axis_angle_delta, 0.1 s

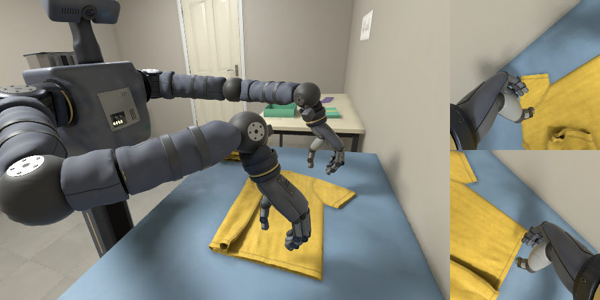R 626 -151 90, -25 -1 -97, 97 0 -25, 36, tips 15 21 124, 21 72 125, 4 73 126, -12 73 122, -28 75 109. L 702 150 92, -25 0 -97, -97 0 25, 36, tips 15 -21 124, 21 -73 125, 4 -72 125, -13 -73 122, -28 -75 109. Base. Camera 690 -527 432, -38 84 -38, 92 37 -8

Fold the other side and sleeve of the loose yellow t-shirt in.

right position: 0.7 0.1 -0.7; rotation: 0.00 1.00 -0.06 0.5; gripper: 3.6; thumb: 0.0 0.0 0.0; little: 0.0 0.0 0.0
left position: 0.7 0.0 -0.8; rotation: 0.05 1.00 0.05 0.5; gripper: 3.6; thumb: 0.0 0.0 0.0; index: 0.0 0.0 0.0; middle: 0.0 -0.1 0.0; little: 0.0 0.1 0.0
base: 0.1 0.0 -0.1
